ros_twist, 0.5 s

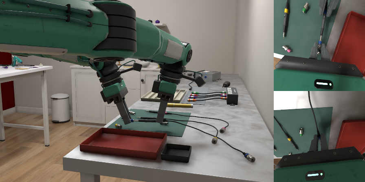R 743 33 41, -17 13 -98, -61 -79 0, 9. L 661 95 33, 30 -23 -93, -61 -79 0, 11. Camera 250 -693 284, 48 86 -18, 87 -49 0

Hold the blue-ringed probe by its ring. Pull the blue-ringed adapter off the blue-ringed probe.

right_twist: {linear: {x: -0.001, y: 0.000, z: -0.036}, angular: {x: 0.00, y: 0.00, z: 0.00}}
right_gripper: {position: 0.000}
left_twist: {linear: {x: -0.021, y: 0.017, z: 0.006}, angular: {x: 0.00, y: 0.00, z: 0.00}}
left_gripper: {position: 0.000}
